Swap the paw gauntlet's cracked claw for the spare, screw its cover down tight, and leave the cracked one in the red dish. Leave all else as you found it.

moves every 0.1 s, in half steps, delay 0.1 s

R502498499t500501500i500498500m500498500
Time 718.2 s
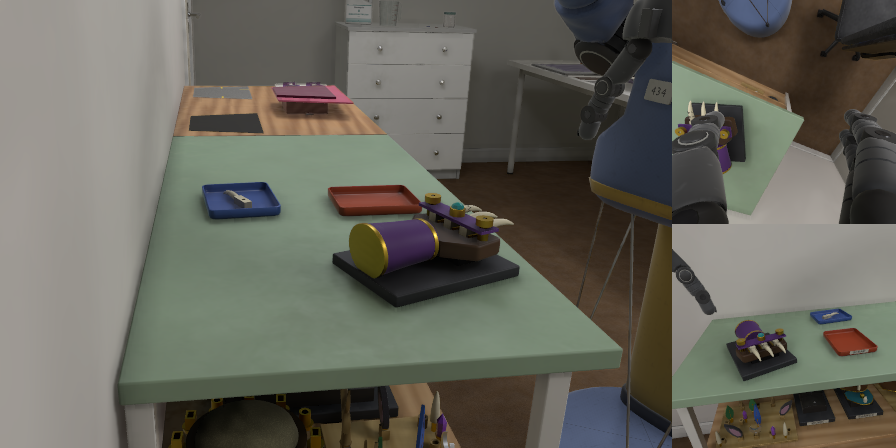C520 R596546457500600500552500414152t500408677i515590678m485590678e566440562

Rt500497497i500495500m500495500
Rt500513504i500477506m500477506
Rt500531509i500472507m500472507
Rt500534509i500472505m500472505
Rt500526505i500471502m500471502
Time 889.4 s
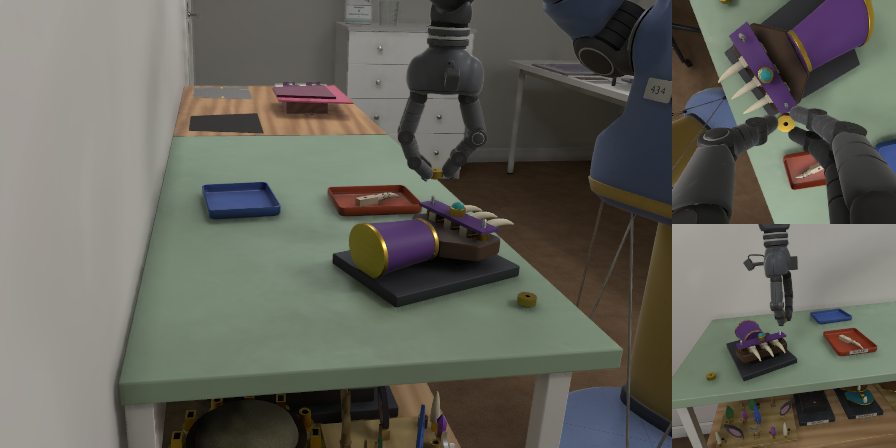C520 R539570504500600500400500508014t500481676i515517678m485517678e545438605

R503518486
R503516490
R501510497
R502504499
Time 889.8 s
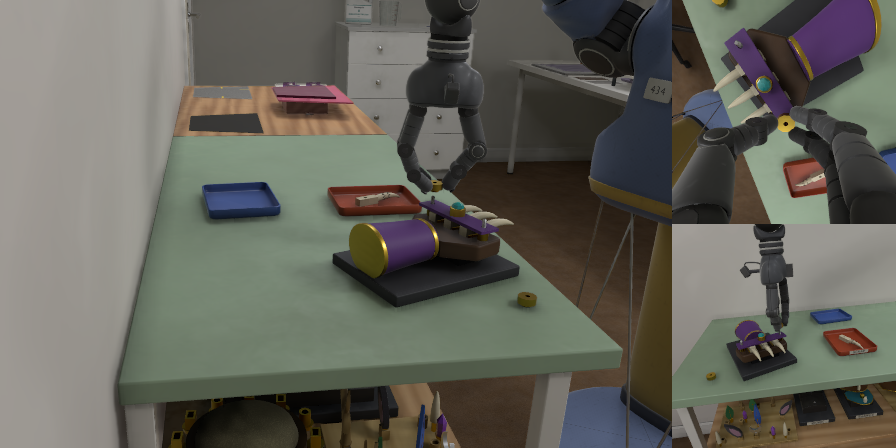C520 R539574501500600500400500508014t500481676i515517678m485517678e544441603

hold
hold
hold
R503500501
R503504501
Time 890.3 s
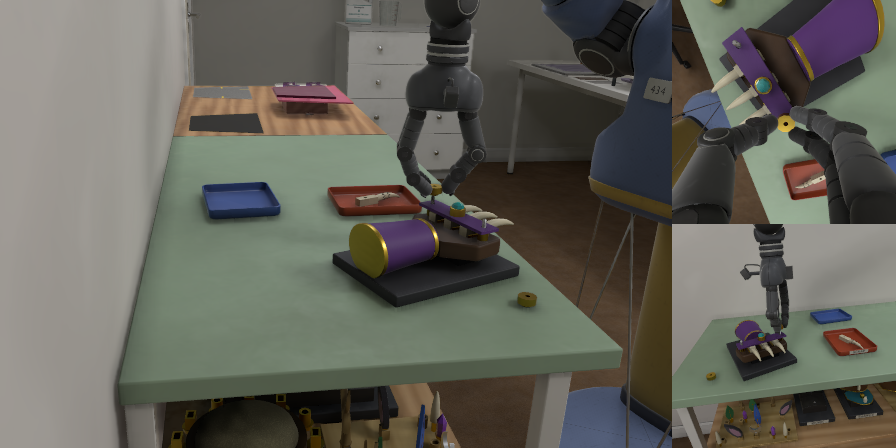C520 R539575501500600500400500508014t500481676i515517678m485517678e544441603

R502506499
R502506499
R502506499
R504506500
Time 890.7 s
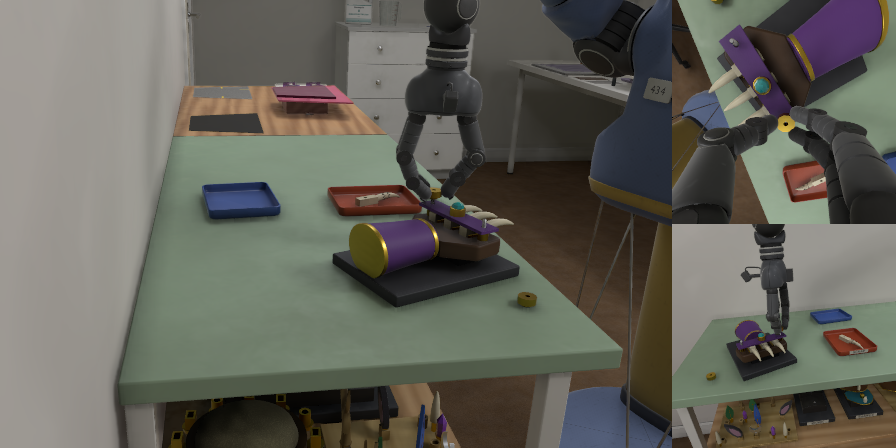C520 R538576501500600500400500508014t500481676i515517678m485517678e543442602

R504508500
R502508499
R502496499
hold
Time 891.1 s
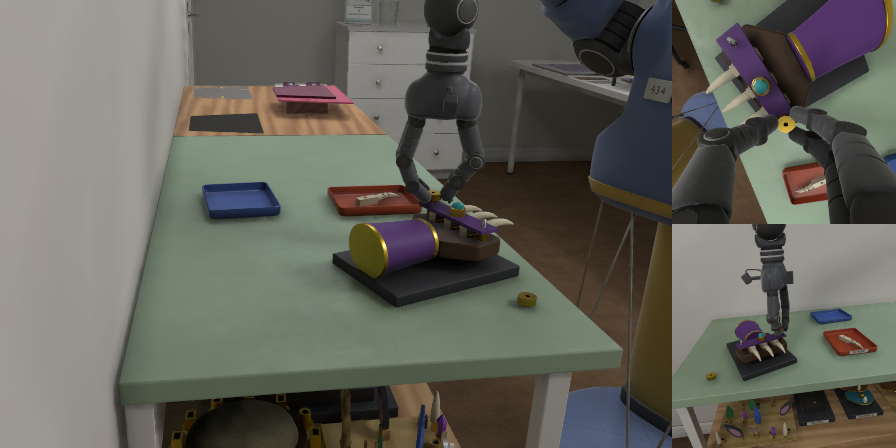C520 R538577502500600500400500508014t500481676i515517678m485517678e543442602

hold
hold
R504498500
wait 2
R504498498500512500500
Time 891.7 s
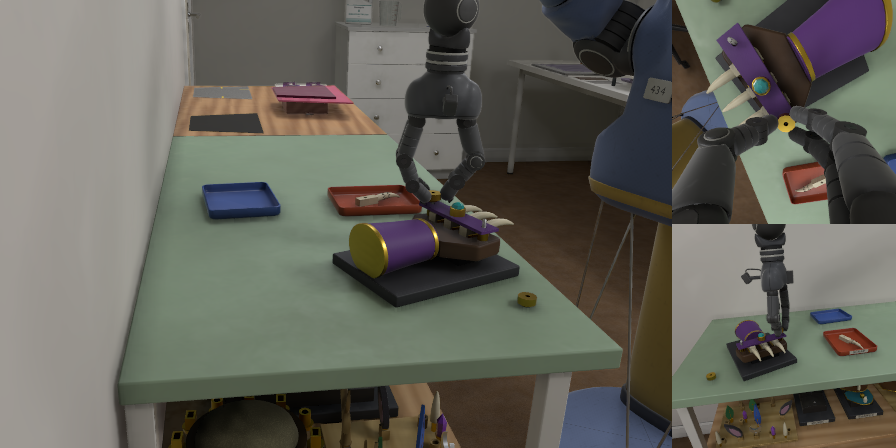C520 R538577502500600500400500508014t500481676i515517678m485517678e543442602

R504498500500528500500
R504498498500556500500
R504498498500582500500
R502498499500598500500e476532505
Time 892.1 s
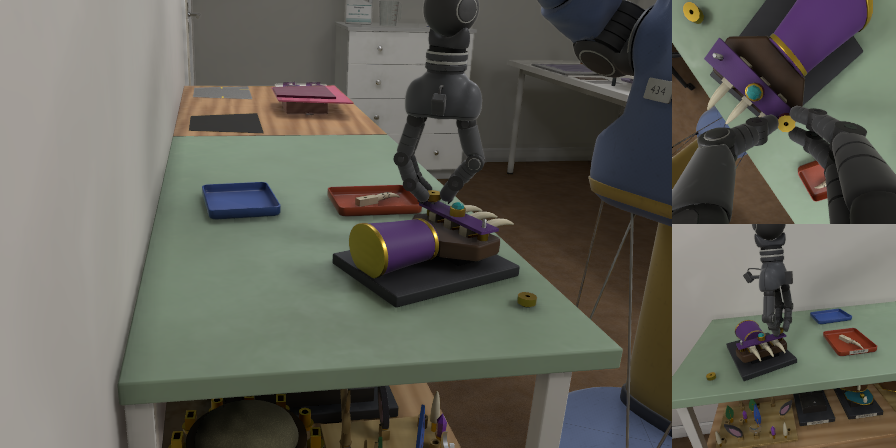C520 R538577501500600500411500545014t500481676i515517678m485517678e539446603

R502498499500600500500
R502498499501602502500
R502498499501602502500
R502498499500602500500e478530500
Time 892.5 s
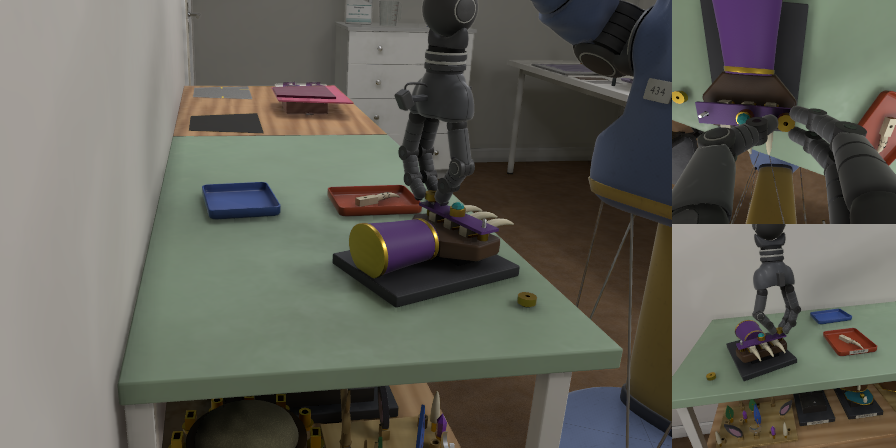C520 R538577501500600500465500594014t500481676i515517678m485517678e535452605

R502498499500600500500
R502498499501600502500
R500498500501602502500
R502498499500600500500e482530503
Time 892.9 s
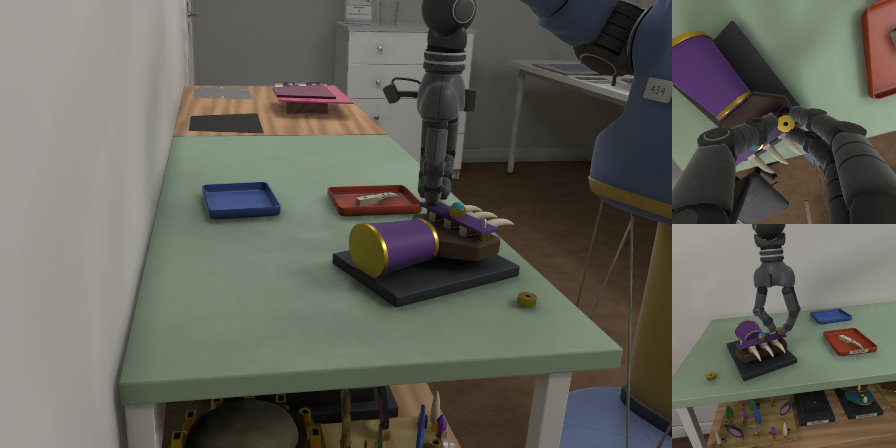C520 R537577501500600500538500593014t500481676i515516678m485517678e531458606

R502498499500598500500
R501498502500600500500
R503498501500600500500e484528502
R503498501501600502500
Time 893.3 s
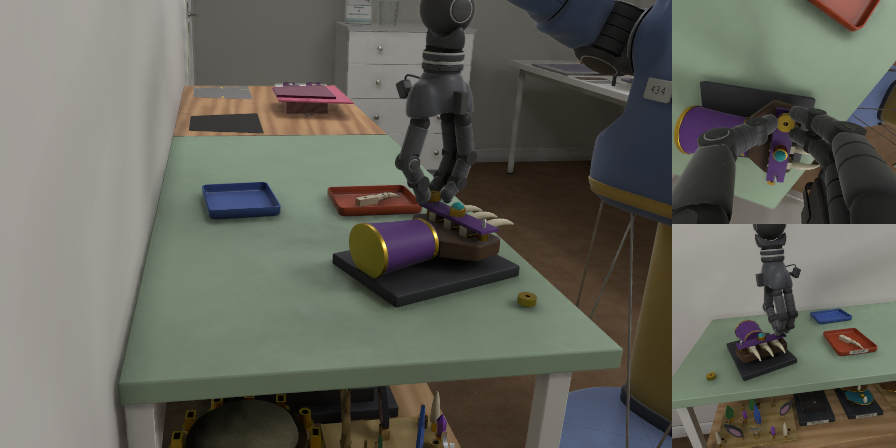C520 R537577502500600500590500543014t500481676i515516678m485517678e527464607

R503498501501600502500
R503498501500600500500e486528503
R503498501500600500500
R503498503500600500500
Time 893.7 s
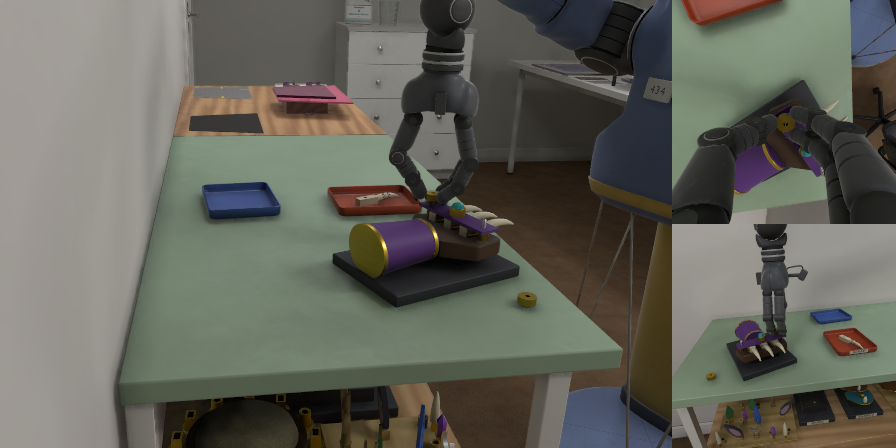C520 R537577502500600500596500471014t500481676i515516678m485517678e525469608

R503498501500600500500e488524503
R503498501500600500500
R504498500500596500500e499502498
R504498500502590499500e507486497
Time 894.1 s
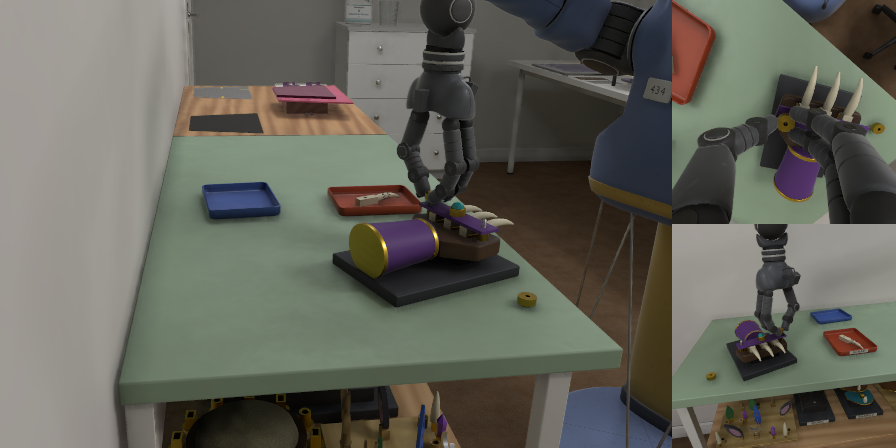C520 R537577502500600499552499415014t500481676i515517678m485517678e523472608

R504498500503590501500
R504498500501592502500e493516499
R504498500500594500500e491518504
R504498500500590500500e503492501
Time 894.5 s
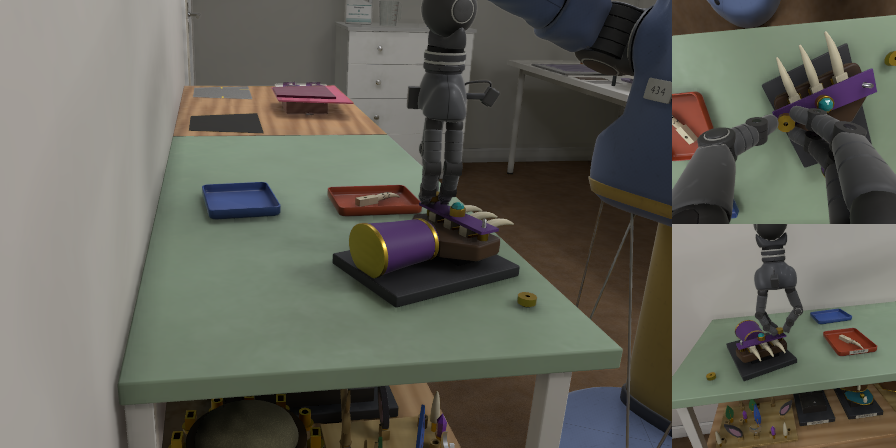C520 R538577502500600500487500401014t500481676i515517678m485517678e523472608

R504498500500590500500e506488500
R504498500501592502500
R504498498501596502500e491520499
R504498498500570500500
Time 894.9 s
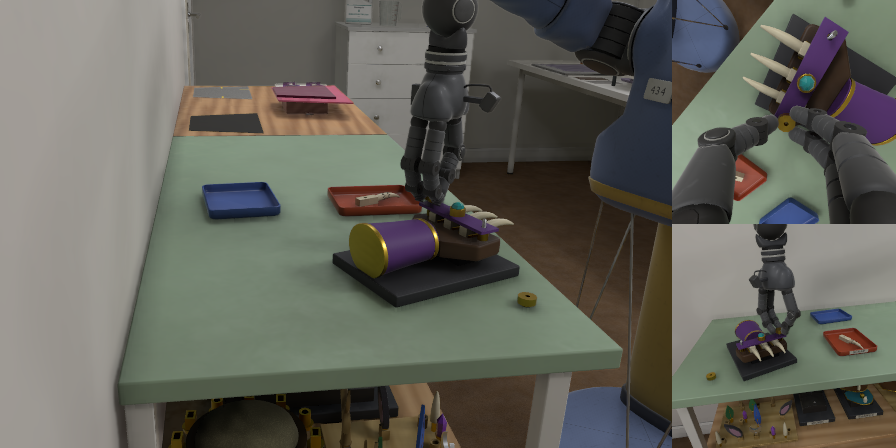C520 R538577502500600500427500431014t500481676i515517678m485517678e523472608

R503498501500532500500
hold
hold
R503500501500486500500t500507497i500495498m500494498e508482499
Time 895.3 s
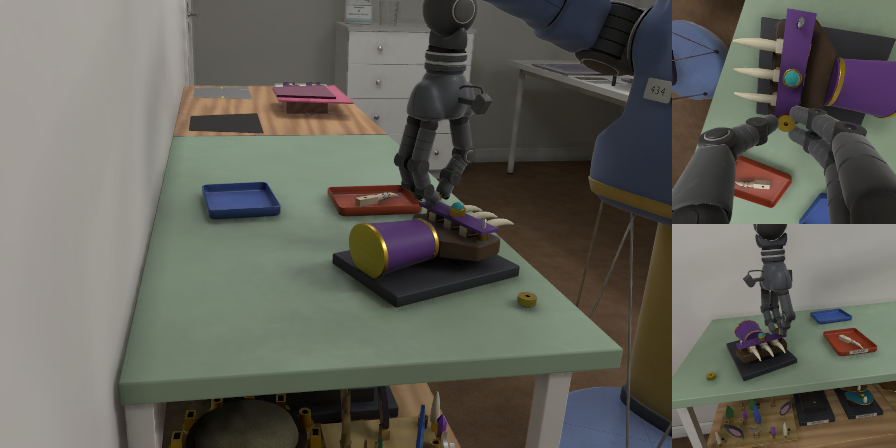C520 R538577502500600500418500443014t500481676i515517678m485517678e523473608

R503500501500470500500t500503499i500498499m500497499e518462497
R503498501500442500500t500499500i500501500m500501500e518462497
R501498502500414500500t500498500i500502500m500502500
R501500502500400500500t500497500i500503500m500503500e511480500
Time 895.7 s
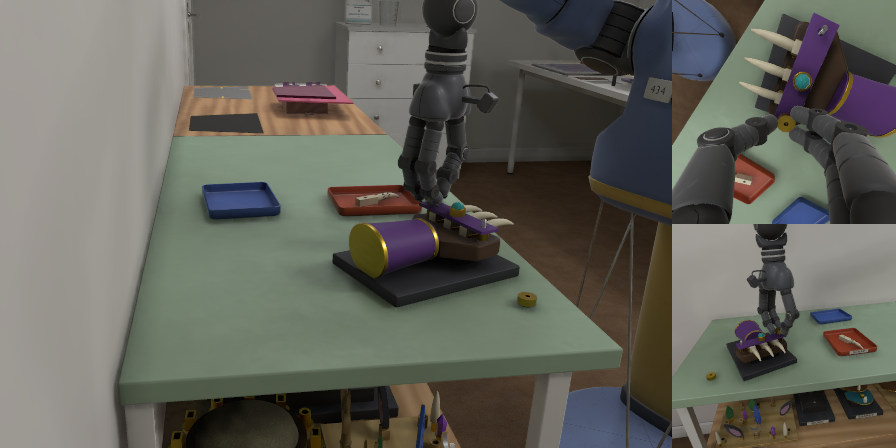C520 R538577502500600500447500415017t500480677i515519678m485519678e526465608

R500498500500398500500t500496500i500503500m500504500
R502496499500400500500e514476497
R502496499500400500500t500499500i500502500
R502496499500398500500e516476496
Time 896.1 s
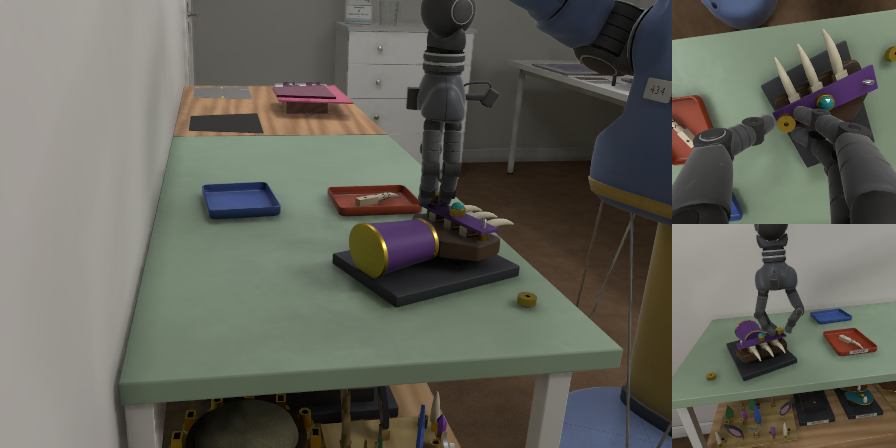C520 R538578503500600500519500402024t500476677i515522679m485522678e529460607

R499498498500400500500
R499498498500402500500t500499500e505492496
R502498499500408500500t500499500
R502498499500410500500
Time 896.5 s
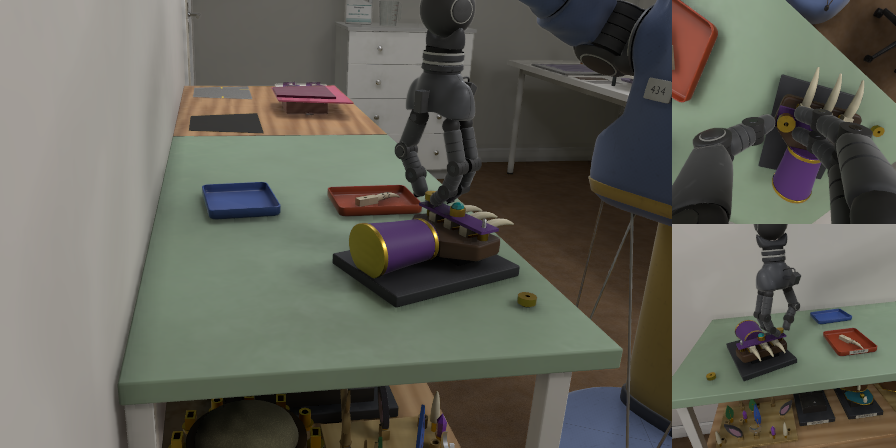C520 R537578502500600500579500439024t500476677i515523679m485522678e532456606

R503496497500406500500e514480492
R502496495500402500500
R503496497500402500500e520476490
R502498499500400500500
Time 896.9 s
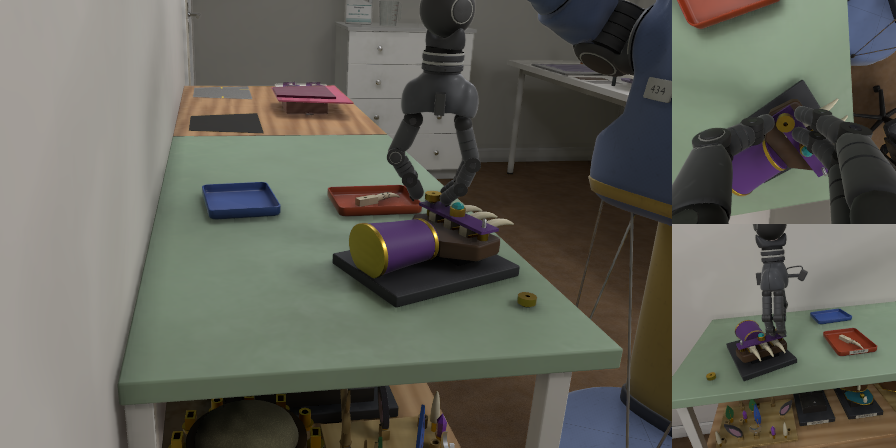C520 R537578502500600500600500505025t500476677i515523679m485522678e535451605

R504498498500398500500e521474489
R503498497500398500500
R505496496500400500500e521474489
R504496498500402500500
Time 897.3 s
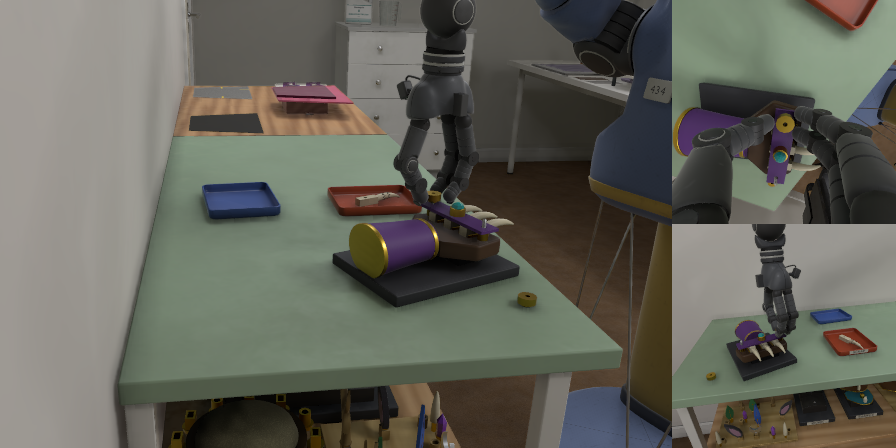C520 R537578501500600500569500572025t500476677i515523679m485522678e541445602

R506498498500400500500e523474488
R506496498499400498500
R504496500500400500500e526474489
R504498500500402500500
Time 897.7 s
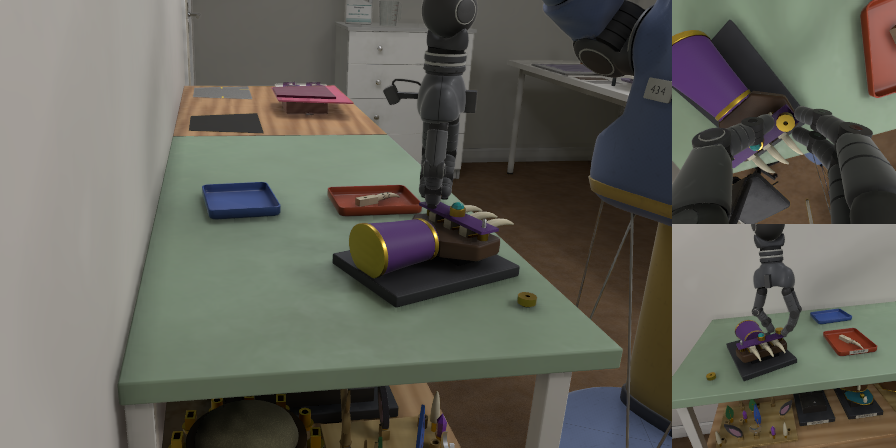C520 R538578501500600500503500600025t500476677i515523679m485522678e546439600

R506498500500398500500e529474486
R504496500499398498500
R504496500499396498500e531472485
R503498501500394500500
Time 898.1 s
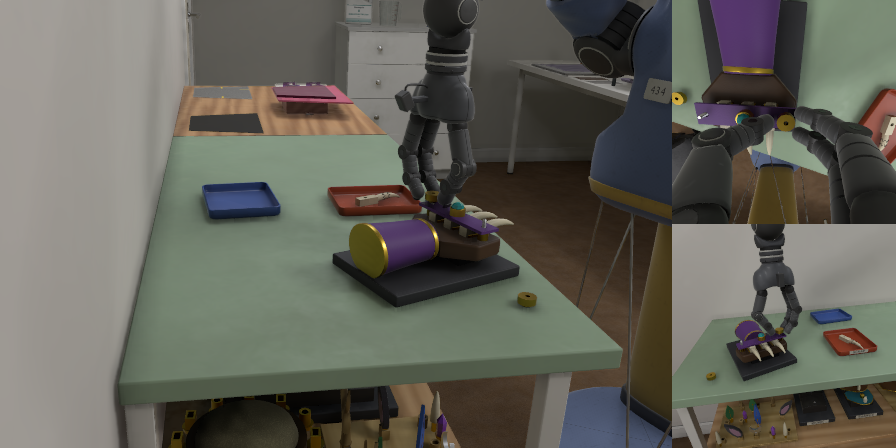C520 R538578501500600500433500575025t500476677i515523679m485522678e553433597

R503498503500394500500
R505498502500396500500e532478483
R503498503500394500500
R503498501500394500500e536478477
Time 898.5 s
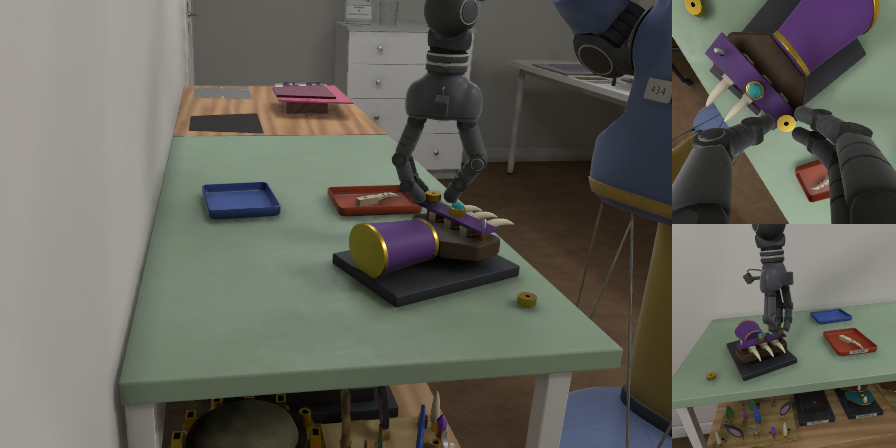C520 R539578502500600500400500505025t500476677i515523679m485522678e561427593

R500496500499422498500
R502498499499464498500
hold
R503498501
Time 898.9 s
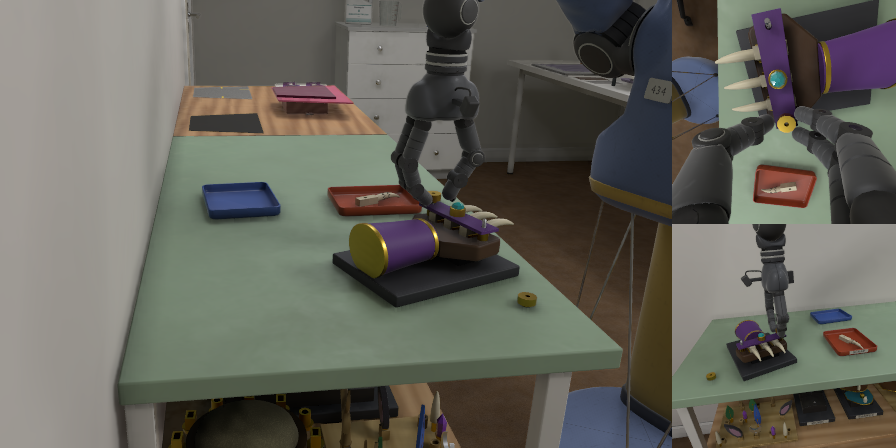C520 R539578502501600500405501470025t500476677i515523679m485522678e565424591

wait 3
R504496498
hold
hold
Rt500501500i500498500m500499500
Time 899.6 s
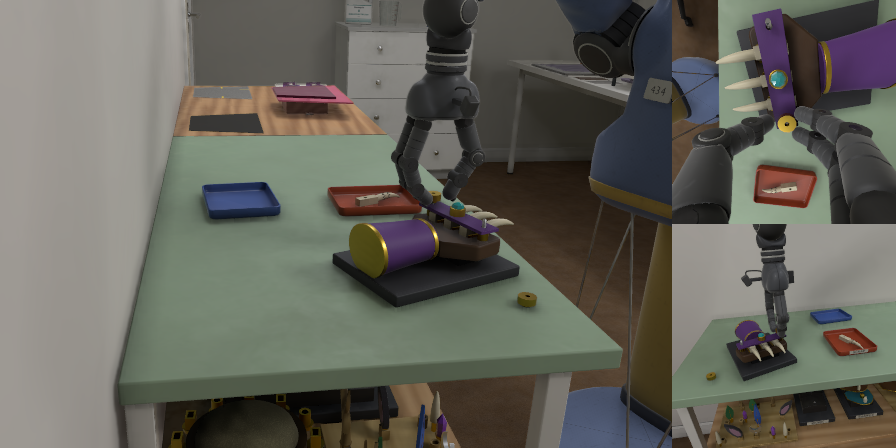C520 R539578502501600500404500470025t500476677i515523679m485522678e565424591

R504498498501502502500t500505500i500494500m500494500
R504498498501506502500e480514504
R503498497500518500500t500505500i500494499m500494500e459528517
R502500499500534500500t500505500i500499499m500499499e442542528
R504500498500564500500t500501500i500498499m500497499e409572541
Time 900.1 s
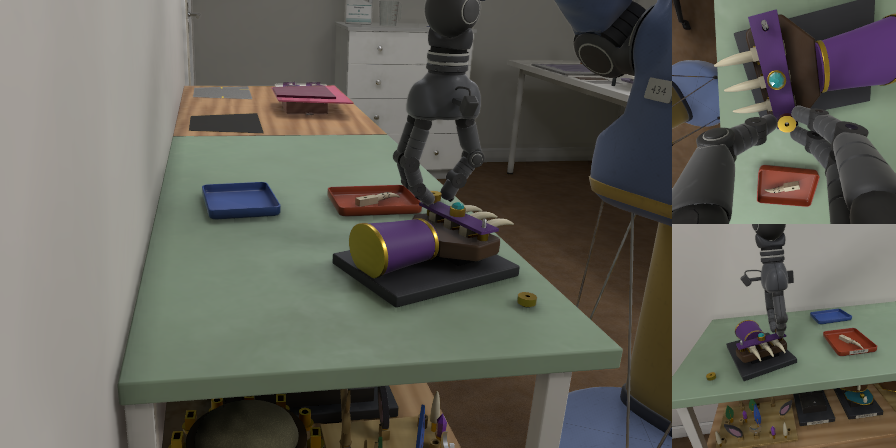C520 R539578502500600500402500480016t500480677i515518679m485519679e558429595

R503498497500590500500t500503499i500496499m500495498e393594545
R501498497500600500500t500505497i500492497m500491497
R503498497501600502500t500509496i500491497m500490497
R505496496501600502500i500493498m500493498
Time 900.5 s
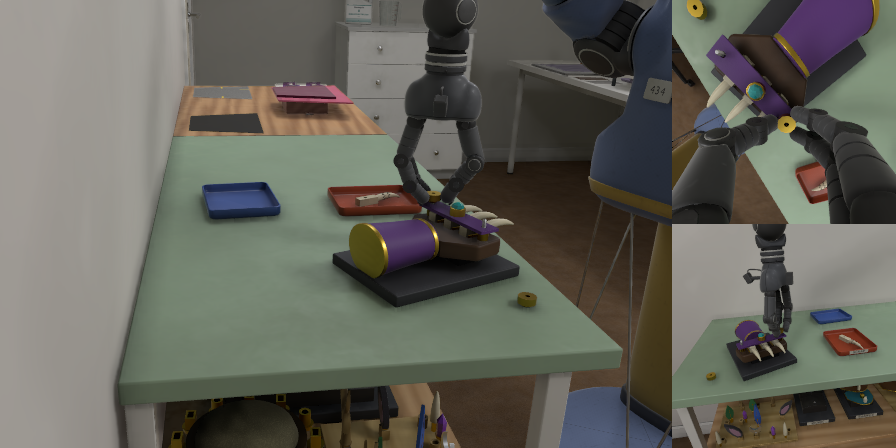C520 R538578501501600499410501543014t500481677i515517678m485518678e542443602

R504498498500600500500
R502498499500598500500
R502498499502598499500
R502498499502600499500e480530497
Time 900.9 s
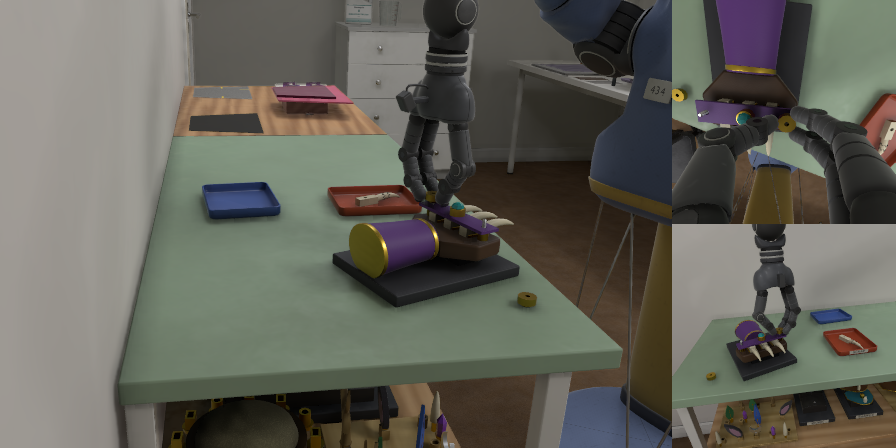C520 R538578501500600499461501592014t500481676i515517678m485517678e536450604

R502498499501600502500
R502496499501600502500
R503498501500600500500e478532505
R503498501500598500500e484524504
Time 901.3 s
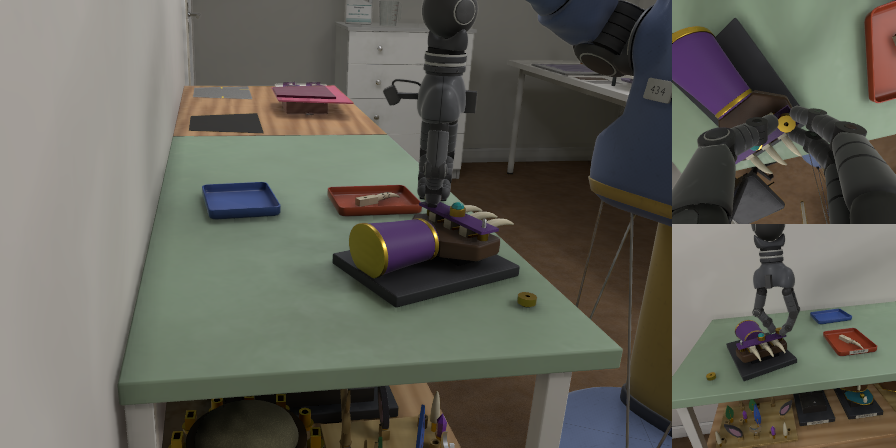C520 R537578501500600500534500594014t500481676i515517678m485517678e532456605

R504498500500594500500e494512500
R504498500500590500500
R504496500500590500500
R503498501500594500500e485524500
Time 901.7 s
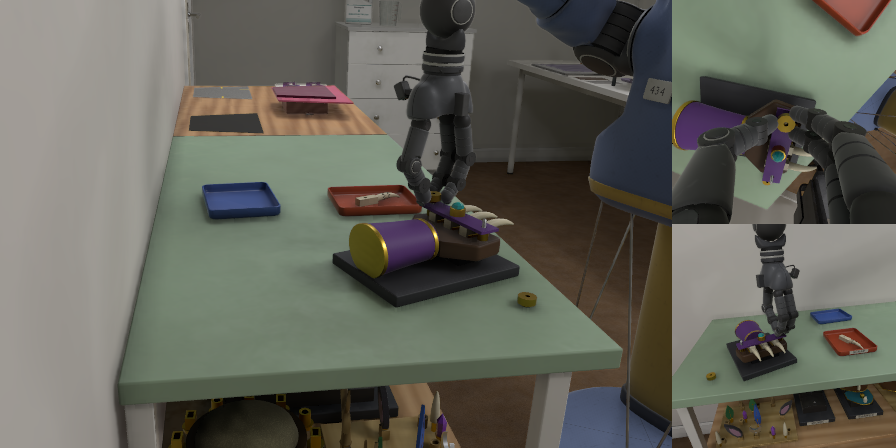C520 R537578501500600500586500551014t500480676i515516678m485517678e530460606

R503498501501598502500
R504496500501598502500
R504498500500598500500e484530502
R504498500500600500500
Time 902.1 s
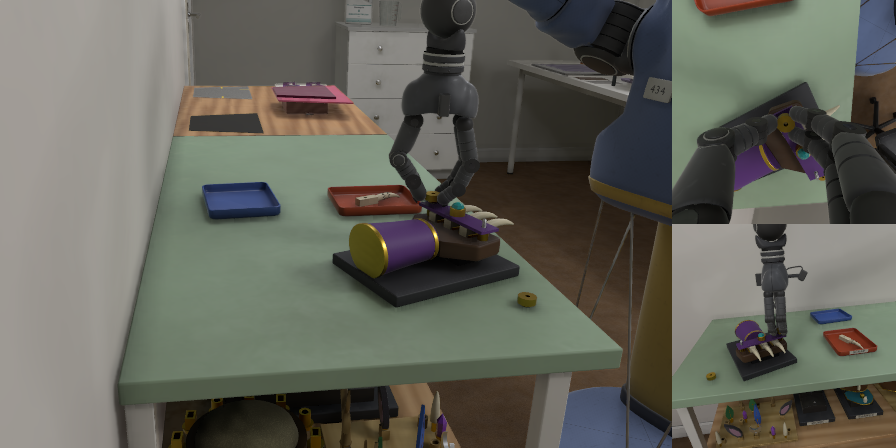C520 R537578502500600500598500481014t500480676i515516678m485517678e527464607

R504496500500600500500e487526501
R504498500500598500500
R504498500500598500500
R506498500500600500500e489524500
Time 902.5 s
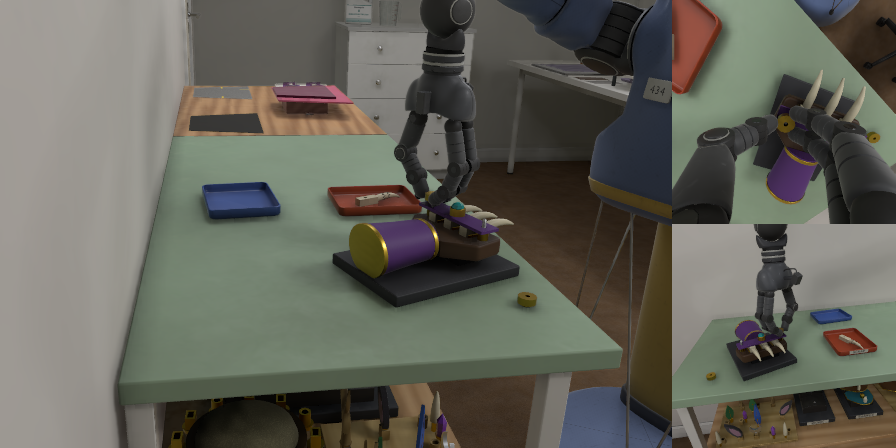C520 R537578502500600500560500420014t500481676i515516678m485517678e524470608

R506498500500600500500
R506496500501598502500
R504498498500594500500e501496497
R506498498500592500500e507482497
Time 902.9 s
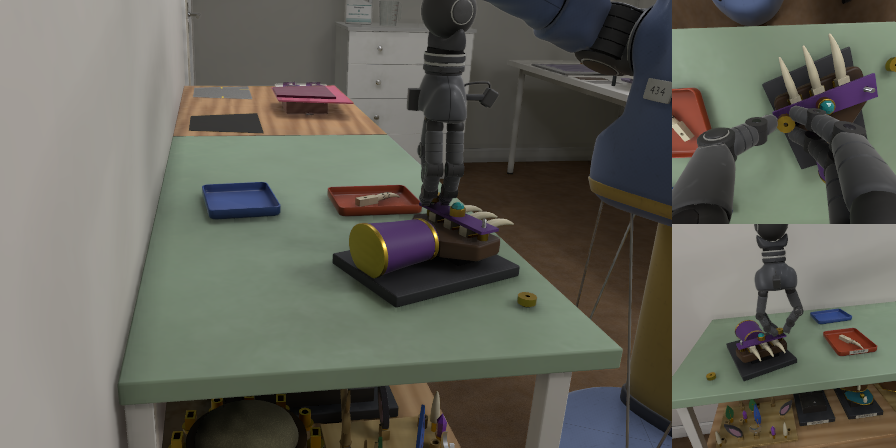C520 R538578502500600500492500400014t500481676i515516678m485517678e523472608

R506496500500596500500
R504498498500596500500e492520501
R504498498500566500500
hold
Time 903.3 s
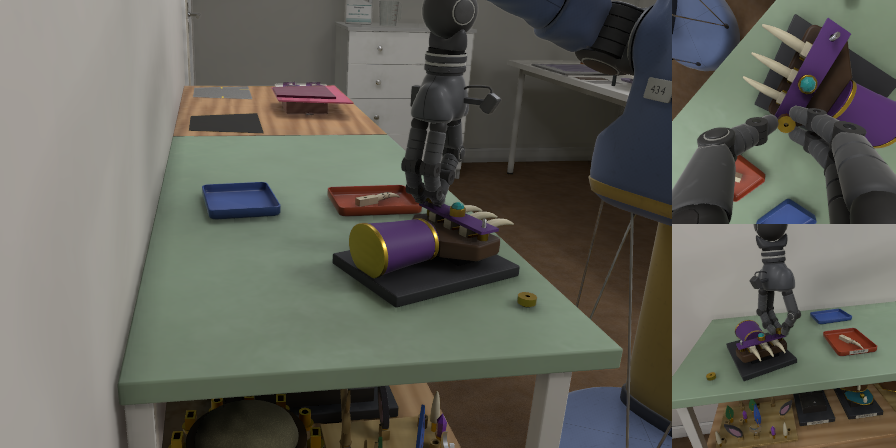C520 R538578502500600500431500428014t500481676i515516678m485517678e523472608

Rt500508497i500496498m500495498
R502496499500500500500t500507498i500497499m500496499
Rt500506498m500497499
R504498498500490500500t500502499i500498499m500498499e506486500
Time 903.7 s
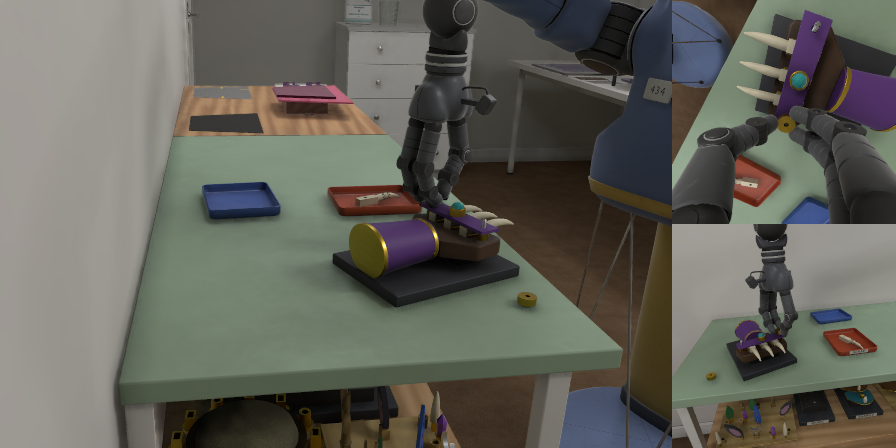C520 R538578502500600500427500432014t500481676i515517678m485518678e523473608

R504498498500478500500t500499500i500499500m500501500e516466498
R503496501500450500500t500498500i500501500m500502500e518464497
R503496501500420500500t500497500i500503500m500503500
R501496502500402500500t500496500i500504500m500504500e512478497
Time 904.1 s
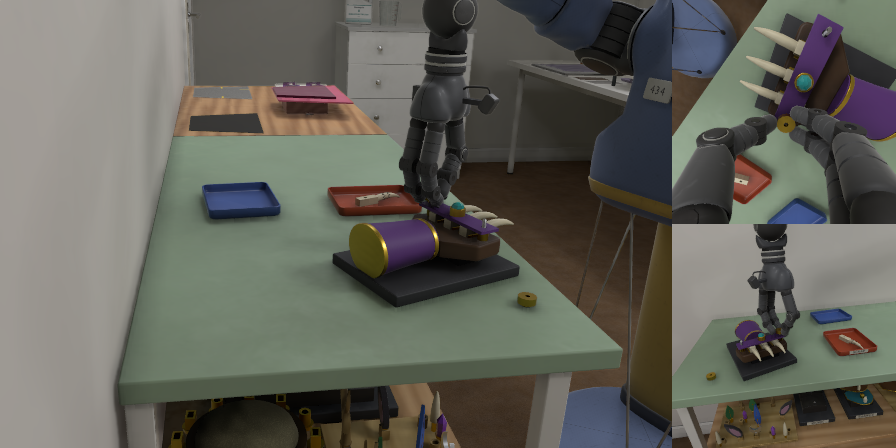C520 R538578502500600500448500415017t500479677i515518679m485519679e526466607

R500496500500398500500t500498500
R502496499500400500500i500503500m500503500e512478497
R502498499500400500500m500501500
R500498500500402500500e514478497
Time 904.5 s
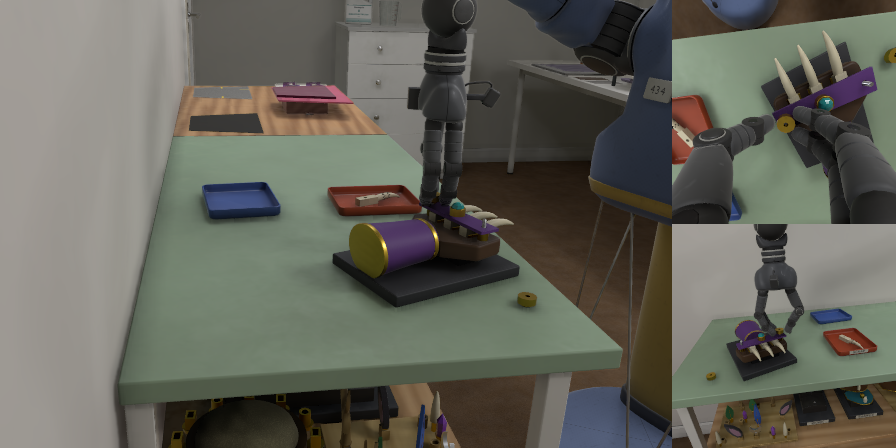C520 R538578502500600500520500402024t500476677i515522678m485523678e529460607

R499498498500408500500
R499496498500410500500
R501496497500408500500
R503498497500404500500t500499500
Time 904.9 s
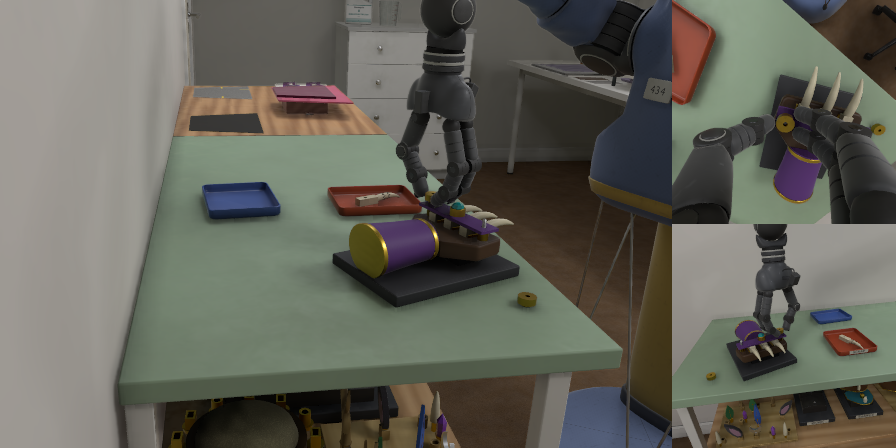C520 R537577502500600500578500437024t500476677i515522678m485523678e532456606

R503498497500402500500
R503498497500400500500
R503498497500400500500e516478491
R504496498500400500500
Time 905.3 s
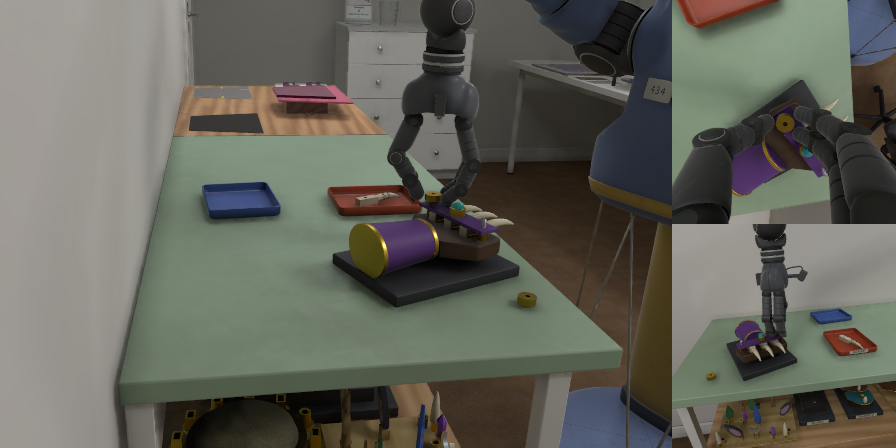C520 R537578501500600500600500506025t500476677i515522678m485523678e535451604

R504496498500400500500e520474492
R504498498500402500500
R503498497500402500500e521476489
R503496497500400500500
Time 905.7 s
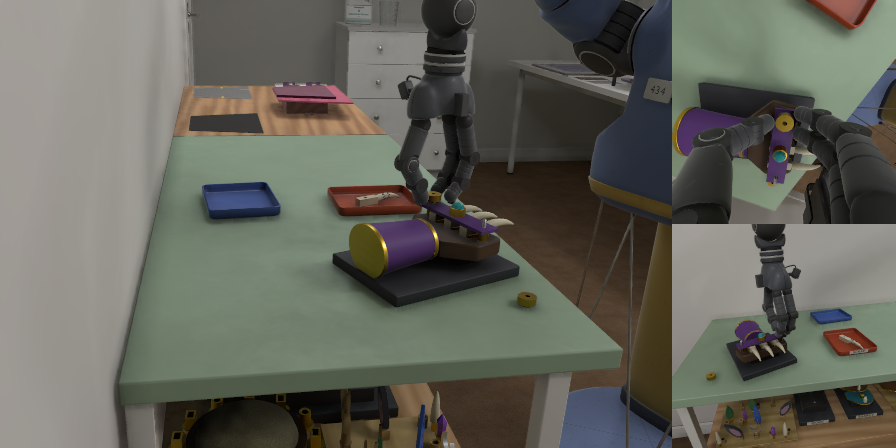C520 R538578501500600500570500571025t500475677i515522678m485523678e540445602

R506496498500400500500e523474488
R506496500499400498500
R504498500499402498500e524474490
R504498500500400500500
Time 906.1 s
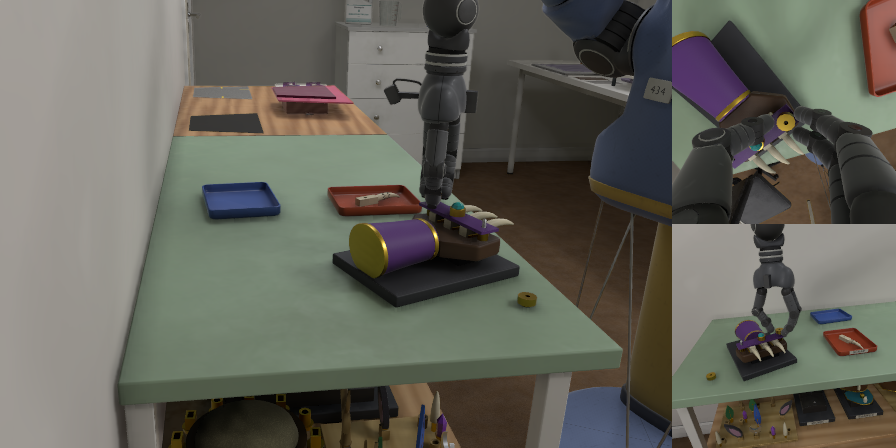C520 R538578501501600500503500600025t500475677i515522678m485523678e546439600

R506496500500396500500
R504496500500396500500
R503498501500396500500e531474485
R505498502500396500500
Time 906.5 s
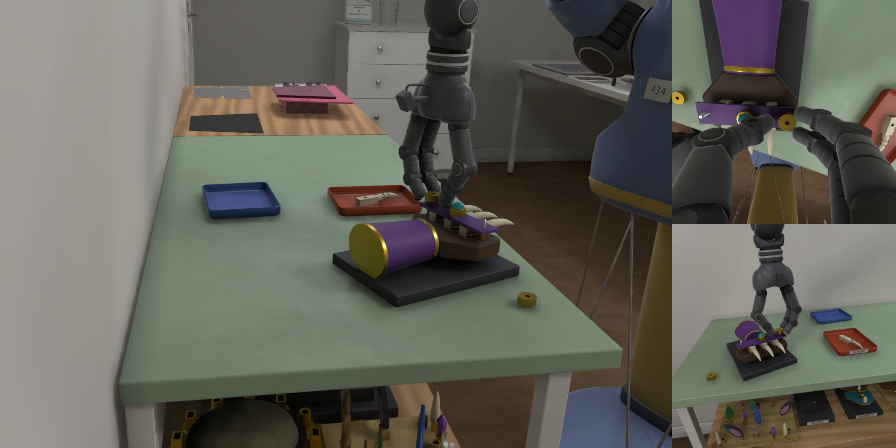C520 R539578501500600500433500575025t500475677i515523678m485523678e553433597

R505498502499394498500e534474482
R503498503499394498500
R501498502500394500500
R503498501500406500500
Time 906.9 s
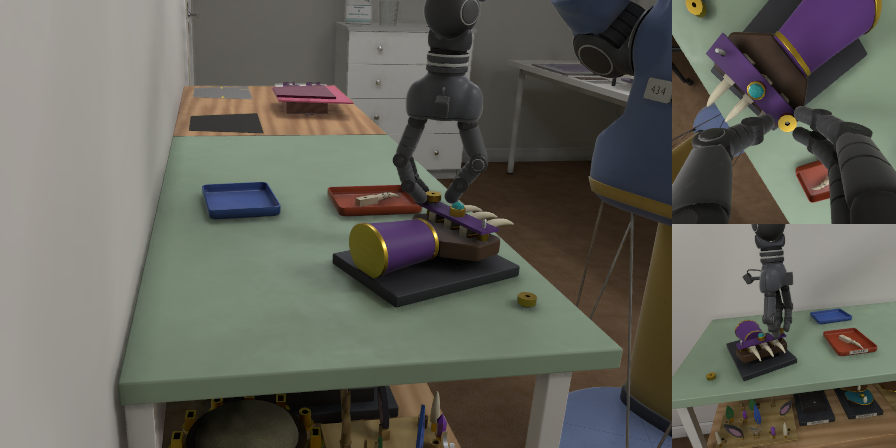C520 R539578502500600500400500506025t500475677i515523678m485523678e561427593

R502496499500442500500
hold
hold
Rt500501500i500498500m500498500
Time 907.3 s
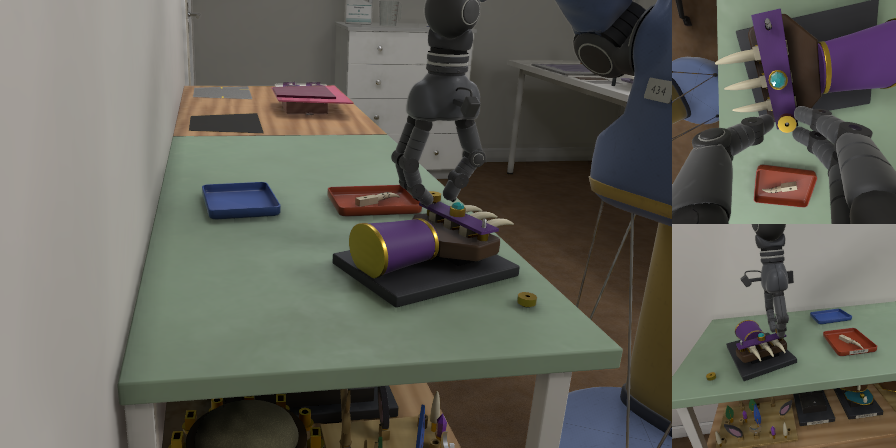C520 R539578502500600500404500471025t500475677i515523678m485523678e563425592

R502498499500502500500t500505500i500494500m500494500
R502498499500506500500e481512506
R502498499500518500500t500505500i500494500m500494500
R502498499500536500500t500505500i500499499m500499499
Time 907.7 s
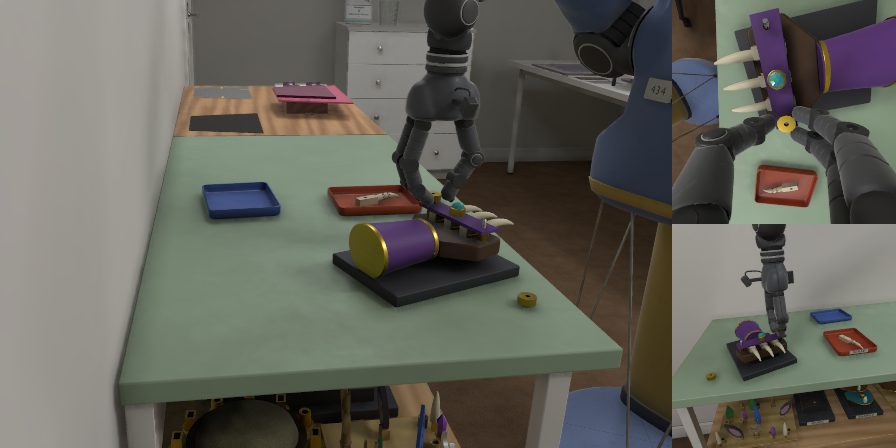C520 R539578502500600500403500474017t500480677i515519679m485519679e561426593

R504498498500564500500t500502500i500497499m500497499
R503498497501588502500t500505498i500495498m500495498
R501498497501602502500t500507496i500492497m500492497
R503498497501604502500t500509496i500492497m500491497e465532514
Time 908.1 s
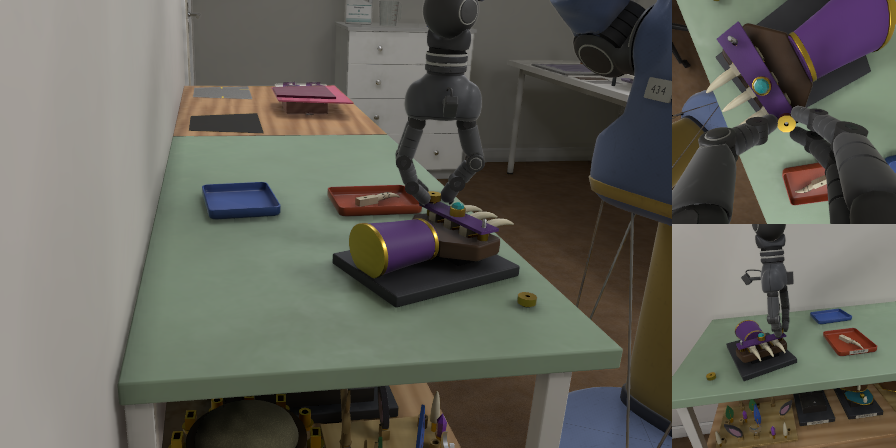C520 R539578501500600500403500526015t500481677i515518678m485518679e554432596

R503498497500604500500i500492497
R501496497500604500500e466530512
R502496499501606502500
R502496499501604502500m500493498
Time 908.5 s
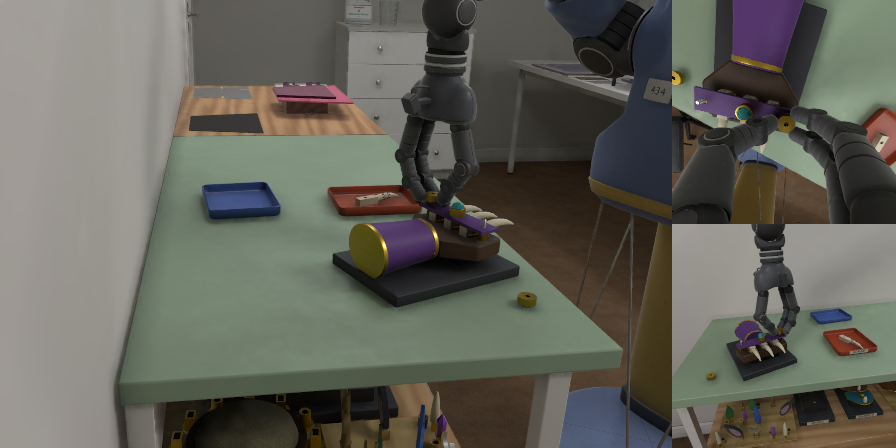C520 R538578501501600500450500586014t500481676i515517678m485517678e547438599

R502496499501602502500e468536511
R500498500500604500500
R500496500500602500500e473532509
R500496500501602502500
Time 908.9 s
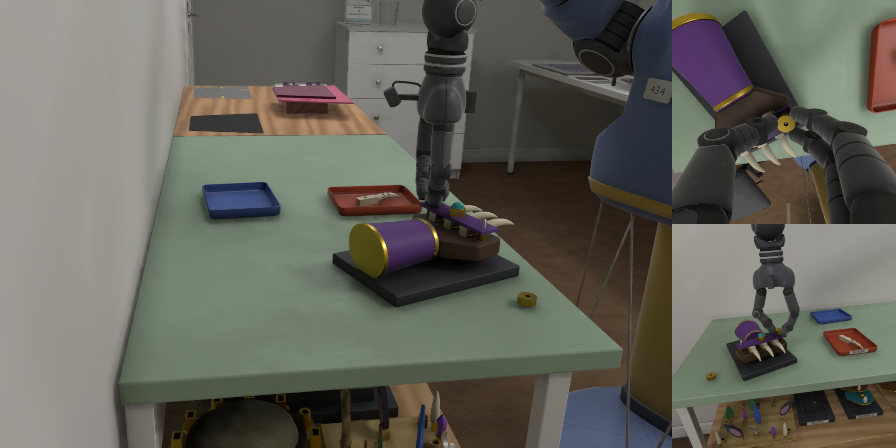C520 R538578501500600500523500597013t500481676i515517678m485517678e541444602

R502496499501600502500
R502498499500600500500e473532509
R501496502500600500500
R503496501501600502500
